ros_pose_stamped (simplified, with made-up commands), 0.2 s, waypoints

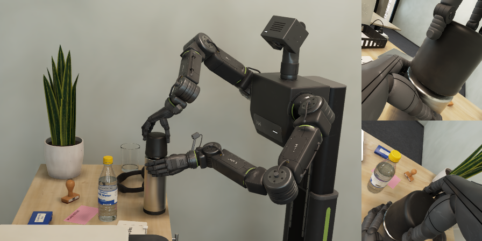R 562 -5 274, -1 0 -100, 77 -64 -1, 69, tips 12 -1 105, 17 81 106, 3 81 105, -11 79 102, -23 79 90. L 562 -9 182, 55 -76 -34, -82 -56 -6, 71, tips 12 3 105, 17 -82 106, 3 -78 107, -10 -79 103, -23 -79 90. Camera 1202 1674 851, -38 -88 -27, -92 39 4
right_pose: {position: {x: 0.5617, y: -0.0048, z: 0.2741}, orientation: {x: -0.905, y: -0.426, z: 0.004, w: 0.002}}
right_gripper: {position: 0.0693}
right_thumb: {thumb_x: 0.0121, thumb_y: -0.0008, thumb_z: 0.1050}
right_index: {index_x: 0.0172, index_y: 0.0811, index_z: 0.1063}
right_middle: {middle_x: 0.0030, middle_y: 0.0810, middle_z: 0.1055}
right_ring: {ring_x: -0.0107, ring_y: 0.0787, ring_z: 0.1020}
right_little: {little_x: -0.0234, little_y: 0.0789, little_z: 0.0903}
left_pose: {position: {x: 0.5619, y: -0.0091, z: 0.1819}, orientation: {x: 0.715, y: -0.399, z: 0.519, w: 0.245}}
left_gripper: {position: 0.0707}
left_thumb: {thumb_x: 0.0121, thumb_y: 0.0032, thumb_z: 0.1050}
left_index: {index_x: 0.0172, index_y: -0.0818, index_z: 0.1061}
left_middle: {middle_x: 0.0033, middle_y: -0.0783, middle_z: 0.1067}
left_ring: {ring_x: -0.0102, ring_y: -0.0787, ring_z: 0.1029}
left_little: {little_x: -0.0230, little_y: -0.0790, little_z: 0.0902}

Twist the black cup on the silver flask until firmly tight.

right_pose: {position: {x: 0.5632, y: -0.0060, z: 0.2733}, orientation: {x: -0.937, y: -0.349, z: 0.003, w: 0.000}}
right_gripper: {position: 0.0543}
right_thumb: {thumb_x: 0.0166, thumb_y: 0.0469, thumb_z: 0.0969}
right_index: {index_x: 0.0169, index_y: 0.0579, index_z: 0.1079}
right_middle: {middle_x: 0.0038, middle_y: 0.0625, middle_z: 0.1035}
right_ring: {ring_x: -0.0106, ring_y: 0.0781, ring_z: 0.1020}
right_little: {little_x: -0.0234, little_y: 0.0791, little_z: 0.0898}
left_pose: {position: {x: 0.5622, y: -0.0090, z: 0.1813}, orientation: {x: 0.716, y: -0.398, z: 0.519, w: 0.243}}
left_gripper: {position: 0.0551}
left_thumb: {thumb_x: 0.0123, thumb_y: -0.0385, thumb_z: 0.1029}
left_index: {index_x: 0.0169, index_y: -0.0637, index_z: 0.1081}
left_middle: {middle_x: 0.0031, middle_y: -0.0623, middle_z: 0.1052}
left_ring: {ring_x: -0.0103, ring_y: -0.0700, ring_z: 0.1036}
left_little: {little_x: -0.0233, little_y: -0.0805, little_z: 0.0896}
